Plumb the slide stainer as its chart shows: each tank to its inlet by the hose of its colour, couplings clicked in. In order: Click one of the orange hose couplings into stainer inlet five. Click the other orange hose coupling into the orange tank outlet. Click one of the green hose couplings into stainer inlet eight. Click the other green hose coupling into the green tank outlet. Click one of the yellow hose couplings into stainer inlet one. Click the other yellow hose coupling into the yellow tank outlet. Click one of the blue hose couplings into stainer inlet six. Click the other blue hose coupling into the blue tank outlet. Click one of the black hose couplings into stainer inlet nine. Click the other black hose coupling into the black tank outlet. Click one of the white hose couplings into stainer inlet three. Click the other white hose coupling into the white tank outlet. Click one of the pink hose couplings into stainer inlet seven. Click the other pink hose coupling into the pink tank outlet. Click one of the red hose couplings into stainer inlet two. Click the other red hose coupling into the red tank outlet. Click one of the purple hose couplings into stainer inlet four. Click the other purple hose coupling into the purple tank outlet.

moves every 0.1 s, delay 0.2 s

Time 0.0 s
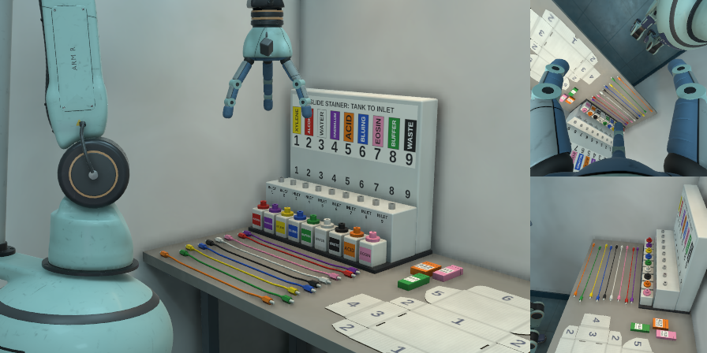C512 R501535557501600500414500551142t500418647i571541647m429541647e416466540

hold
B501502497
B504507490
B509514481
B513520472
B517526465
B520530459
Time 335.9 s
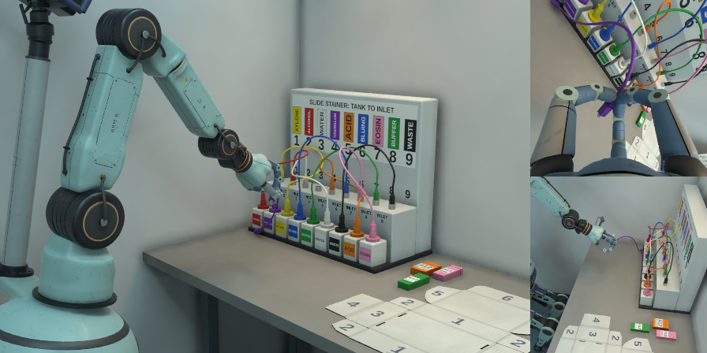C512 R510597676558551564582469451000t500488632i502501633m492505632e434502593

R522486547525502498500
R520488544523501498500
R518490538520500499500
R514493527515500499500
R510495518510500499500
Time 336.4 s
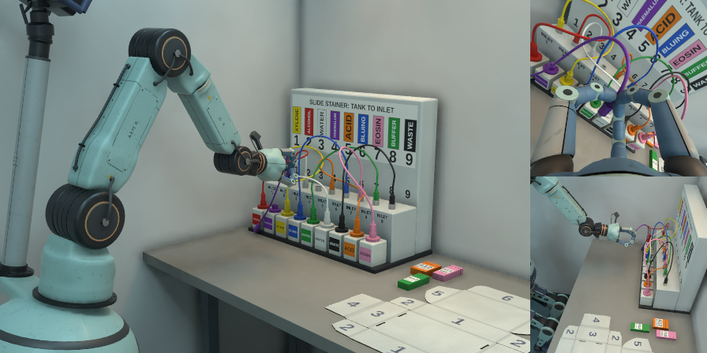C512 R521589700561518577579491439000t500488632i502501633m492505632e446513608

R505498509505500499500t500513492i482489482m515491486
R502500503502500500500t500509495i486491488m511493491
Rt500506497i490493492m507495494
hold
hold
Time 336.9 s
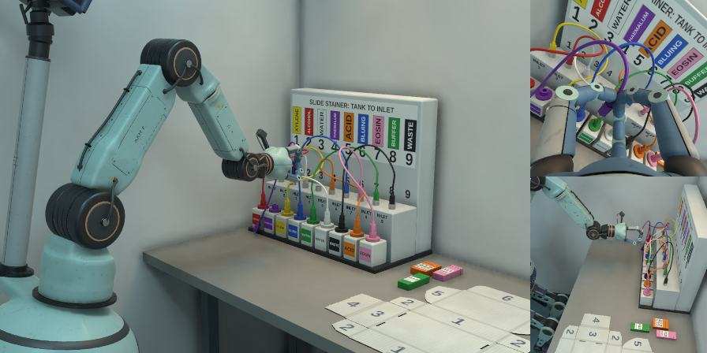C512 R523587705561510578579496439001t500487632i502502633m491505632e449516612

R502498504499500500500m508495494
R505497510497500500500
R509496516496500500500
R512496521497500500500
R514498522498500500500
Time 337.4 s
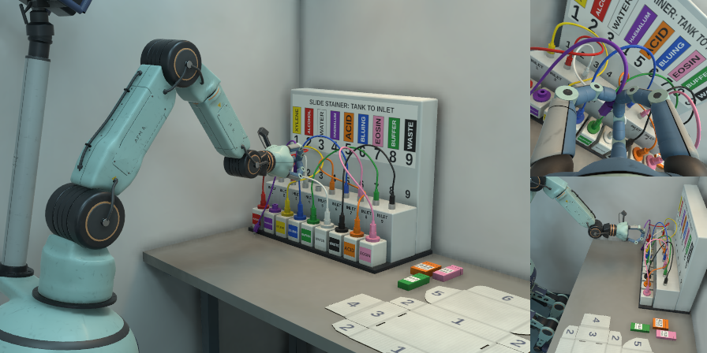C512 R526586710561513578579494439001t500487632i502502633m491505632e449517613

R514501522
R514503522
R514505522
R513506520t500508496i489493490m509494493
R512508518t500507496i489493491m508495494
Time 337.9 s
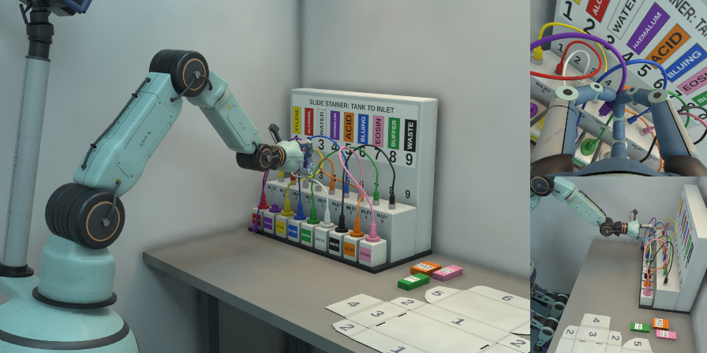C512 R534587722561514578579493439001t500487632i502502633m491505632e453524620

R511511516
R510513515
R509514515
R509515515
R508513512
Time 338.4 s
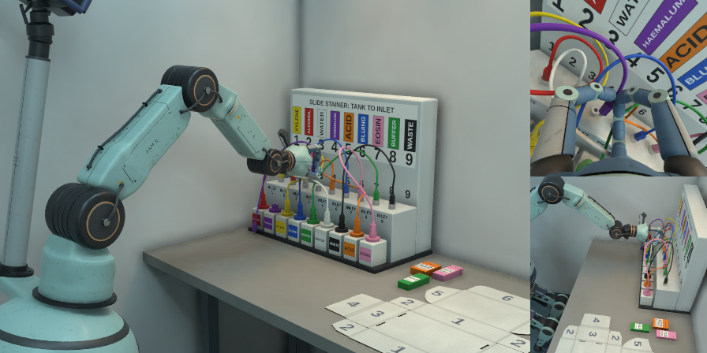C512 R539593730561514578579493439001t500487632i501502634m491505632e458533626

R506510509
hold
R501501502t500508495i488492489m510494492
Rt500510494i486491487m512493490
Rt500511492i484490484m513492488
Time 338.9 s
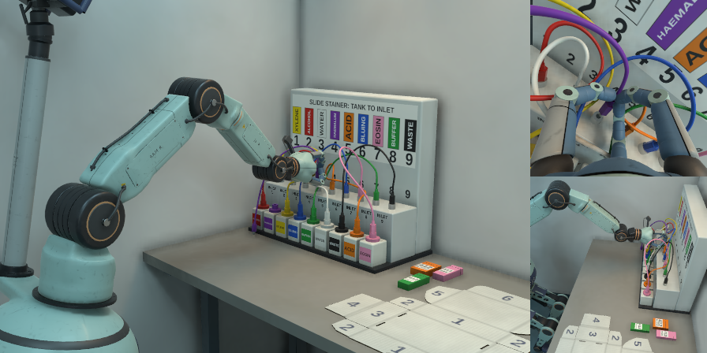C512 R542597734561514578579493439001t500487632i502502634m491505632e460538629

R501501501501499500500t500514490i480488479m517490484
R501504500502500501500t500518486i476485472m522487478
R502507500503500502500t500519486i476485471m522487477
R503507501502500502500m522487477
R504506502501500501500
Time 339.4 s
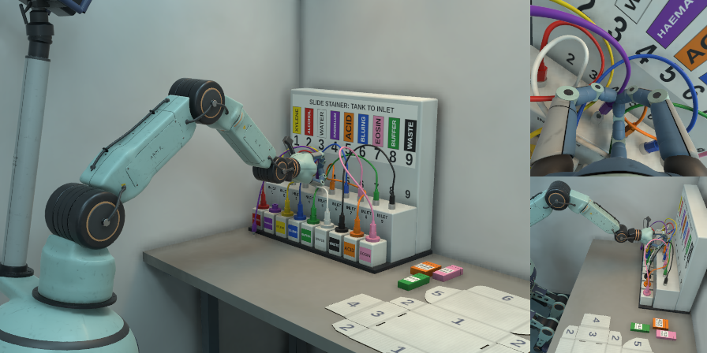C512 R542598734561513578579496439000t500489631i502501633m492505632e461539630

R503506502
R502506501
R501507500
R500510500
hold
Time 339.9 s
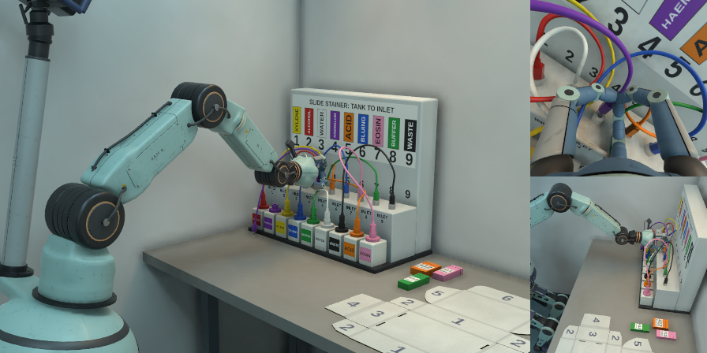C512 R543600734561513578579497439000t500489631i502501633m493505632e462541631

R500510501
hold
hold
R501503501
R501498500
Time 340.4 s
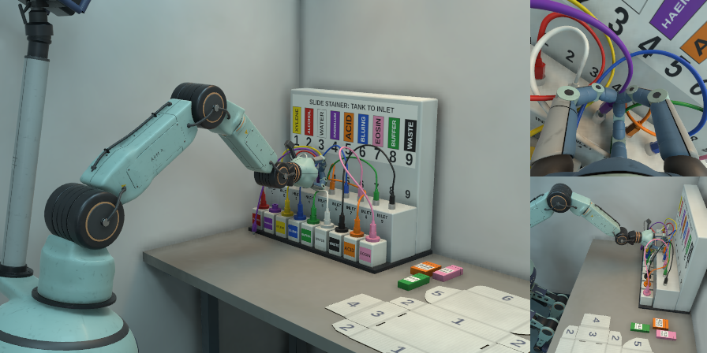C512 R543600734561513578579497439000t500489631i502501633m493505632e462541631

R499496498
R498496496
R499500498
R502504500
R503505501
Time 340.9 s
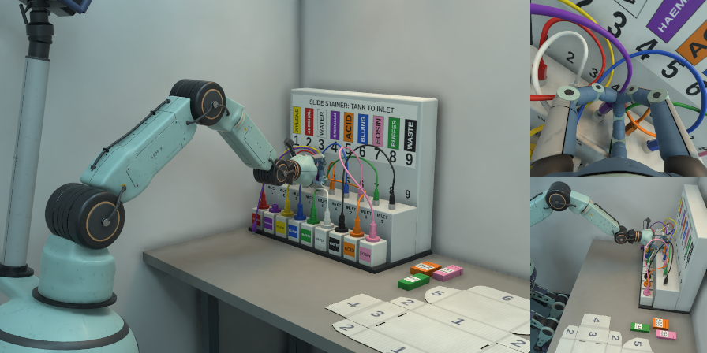C512 R542599733561514578579497439000t500489631i502500633m493505632e461539630

R502505501
R500506500
R499508500
R500508500
R500507500
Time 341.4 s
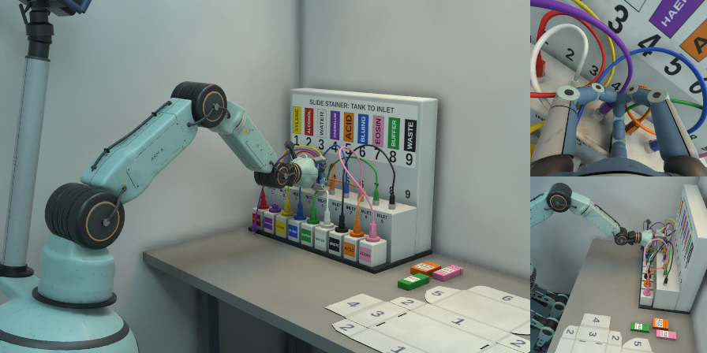C512 R543601733561513578579497439000t500489631i502501633m493505632e462541630

hold
hold
R500506501495500504500
R499507502491500507500
R498510501489500509500
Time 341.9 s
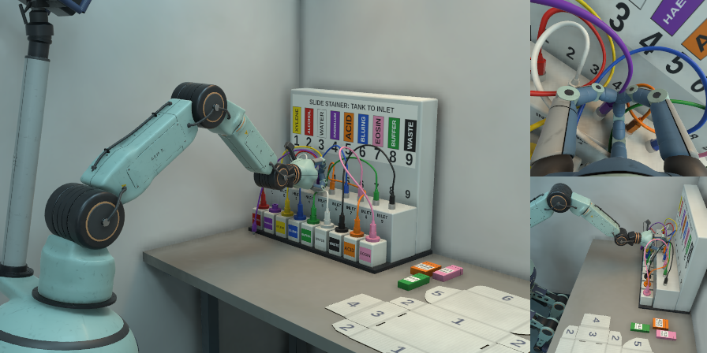C512 R543602733561516578579497439000t500489631i502501633m493505632e461540630

R499514501489500509500
R499519501490500508500
R499524501492500506500
R500522500i476487474
hold
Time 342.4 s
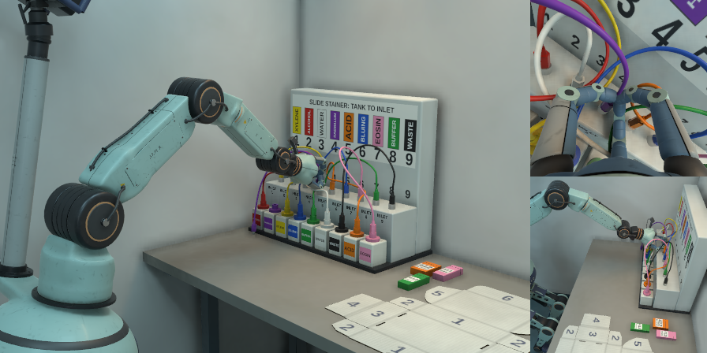C512 R542604734558535574579497439000t500490631i501500632m495505631e460538630

hold
R500512500
R500504500
R500499500498499501500m520487477
R500497500i476487473
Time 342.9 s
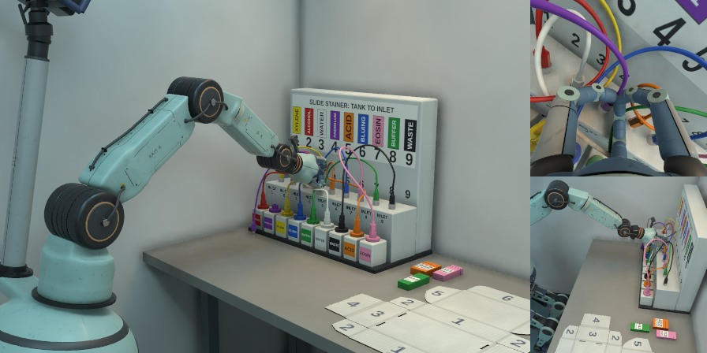C512 R542604734557538573579498439000t500489631i501500632m495505632e460538629

R500497500
Rt500515489i480489479m517489482
Rt500514490i481490481m516490483
Rt500515489i479488478m518488481
Rt500516488i478488477m519488480
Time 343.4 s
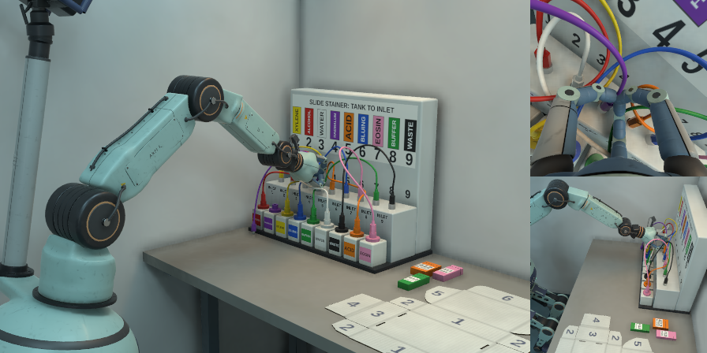C512 R542603734556539573580497440000t500489632i501500632m494505632e460537629

R500502500i478488476m519487479
R500505500
Rt500512491i485492483m513491485
R500504500t500502497i500501495m502497495
R500502500t500495501i512507500m493503500
R499500500t500494502i514508501m491503501
R499498499t500493503i516509502m489502503
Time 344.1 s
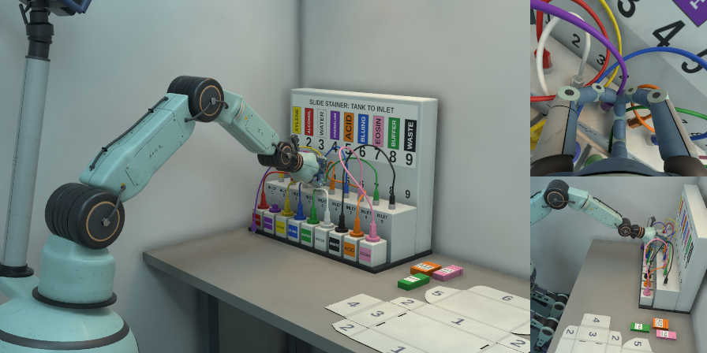C512 R542603734557538573580497440000t500489631i501501631m495506631e460537629

R499496499i512505501m491502502
R498498496t500497501i503502501m493502502
R495496493t500505500i496498500m502499501
R493493490i496498500
R492490488501500499500t500506500i495497500m505498500
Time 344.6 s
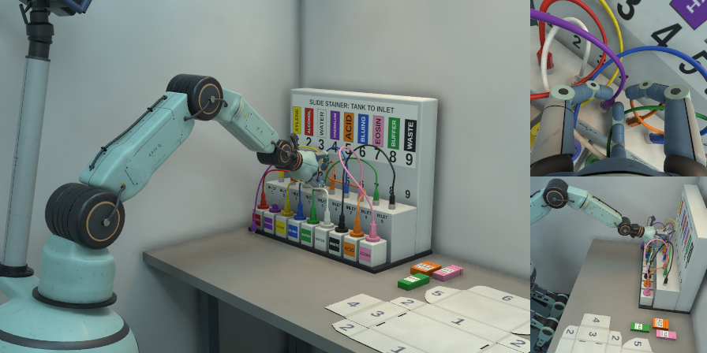C512 R541601732556539573580497440019t500483633i516509633m484508633e459535627

R491487488504500496500t500501499i498499500m502500499
R491485487506500494500t500505497i493496496m507496495
R490484485506500494500t500501500i498498500m502499500
R489485482505500495500t500505497i493496495m507496496
R487490480504499496500t500509494i489493491m511494491
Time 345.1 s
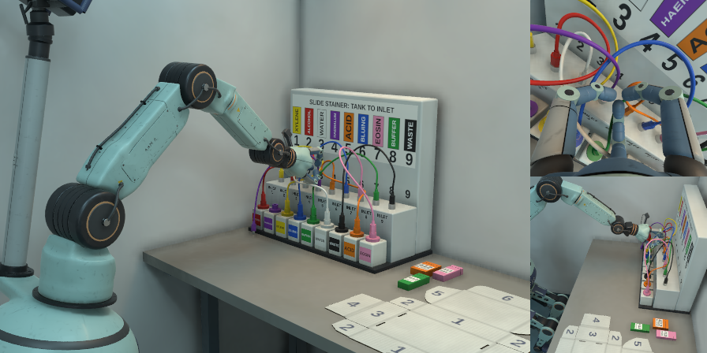C512 R536594725559529575579496439003t500490631i509505631m492505630e455527622

R485494478t500499501i501501502m499501502
R485496477i502502503
R486497478
R489498483
R493498488
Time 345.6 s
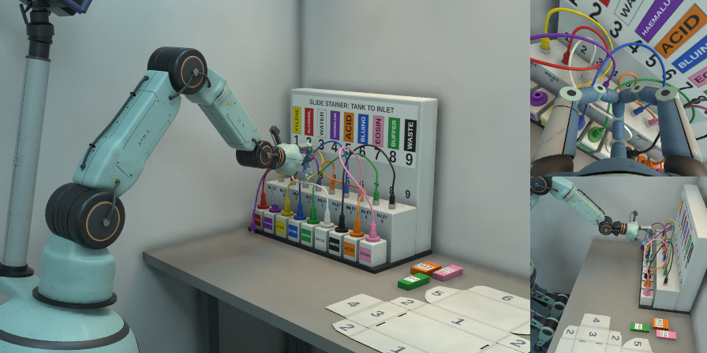C512 R528590713559524577580495440004t500490632i509505632m492505633e450518615

R496500494499500501500m499500500
R499500498
hold
hold
hold
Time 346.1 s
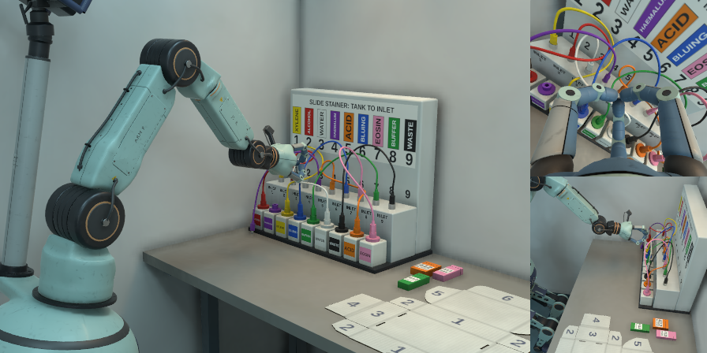C512 R526590710559525577580496440005t500490633i509506633m491505633e449516612

hold
R496500496
R491500491500500499500
R484500485
R476503482t500494500i505503500m495503500
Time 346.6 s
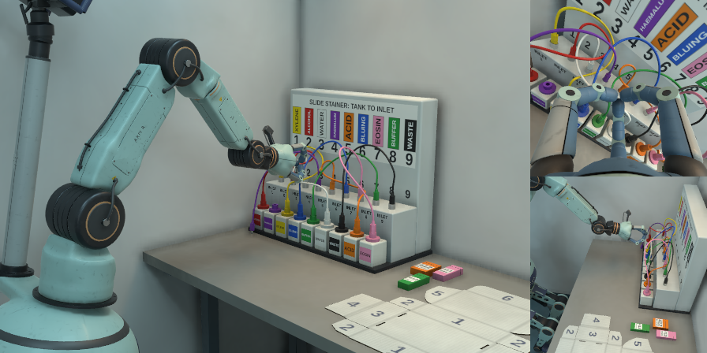C512 R523590707559525577580495440005t500490633i509506633m490505633e448515611

R464511485500498504500t500488500i510505500m491506500
R454519493498497507500i509505500
R451526505498497510500t500494500
R451531514499497513500
R455535522501499515500
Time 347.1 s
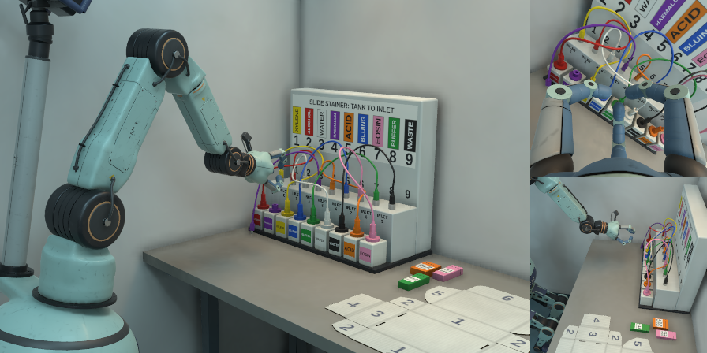C512 R501599704553532578582503443026t500478633i518510633m482511633e441511609

R460536528502502516500m499500500
R468538533503505517500
R475539538505507519500
R482538541507511520500
R486536542508514521500
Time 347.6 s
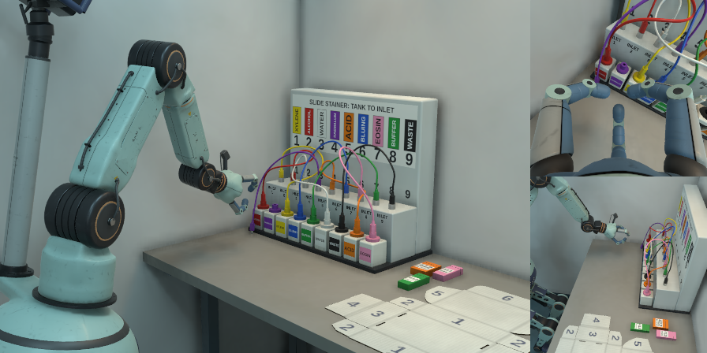C512 R484618720547542577574529439027t500478633i519511633m481511633e440520625

R492532538508514520500
R498528532509514518500
R504523526509514516500
R508519521508513514500
R511515517507512513500
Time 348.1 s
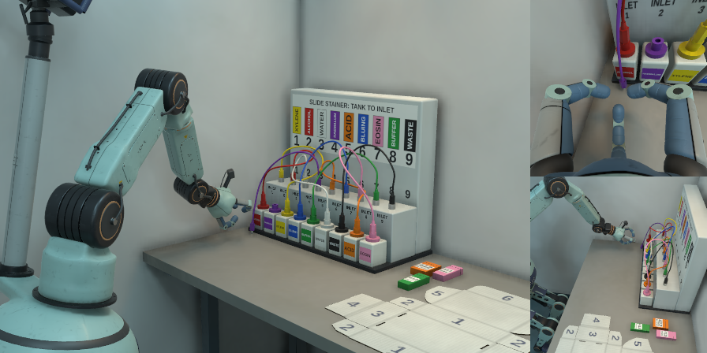C512 R481635739551548572540561431027t500478633i519511633m481511633e439537642

R511513514507511512500
R509509511506509509500
R506506507504506505500
R503503503502503502500
hold
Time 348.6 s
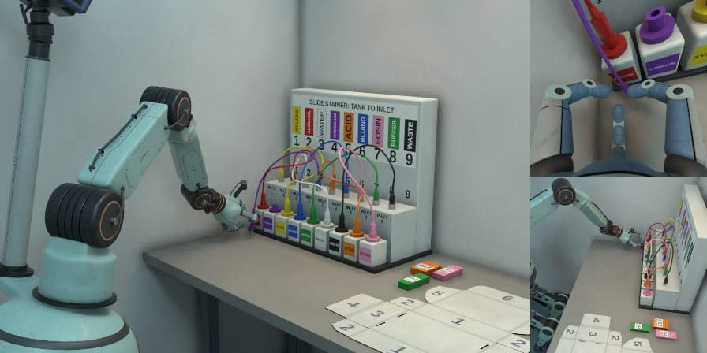C512 R486641746554550568515574434027t500478633i519511633m481511633e440546647

hold
hold
R502500502502500500500
R504500504504500501500
R506502507505500501500
R508503509504501500500t500505500i496497500m505497500
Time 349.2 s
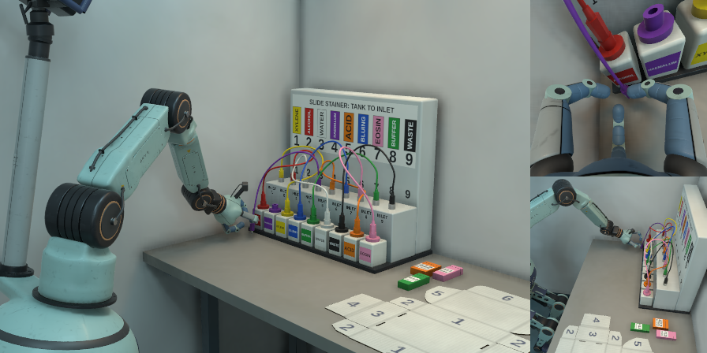C512 R487641747554548569513576437027t500478633i519511633m481511633e441547647

R507504508
R505503506t500505500i495497500
R503502504t500504500i495498500m505497500
Rt500503501i496498500
Rt500498500i499500499m501500499
